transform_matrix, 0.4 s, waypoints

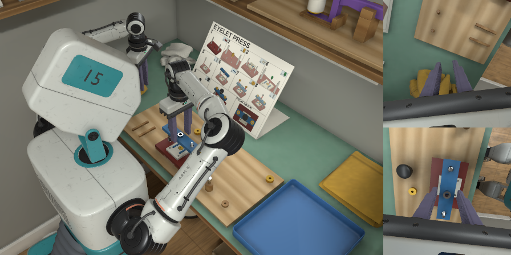R 397 45 114, -1 0 -100, -100 0 1, 49. L 454 343 126, 0 0 -100, -87 -50 0, 28. Base. Camera -177 -689 1031, 47 55 -69, 76 -65 -1
right matrix: -0.001 -1.000 -0.007 0.397 -1.000 0.001 0.000 0.045 0.000 0.007 -1.000 0.114; gripper: 0.049
left matrix: 0.496 -0.868 0.001 0.454 -0.868 -0.496 0.000 0.343 0.000 -0.001 -1.000 0.126; gripper: 0.028
base: 0.000 0.000 0.000

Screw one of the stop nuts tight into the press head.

right matrix: 0.266 -0.964 -0.003 0.423 -0.964 -0.266 0.004 -0.017 -0.005 0.002 -1.000 0.144
left matrix: 0.494 -0.870 0.009 0.454 -0.870 -0.494 0.001 0.343 0.003 -0.009 -1.000 0.126
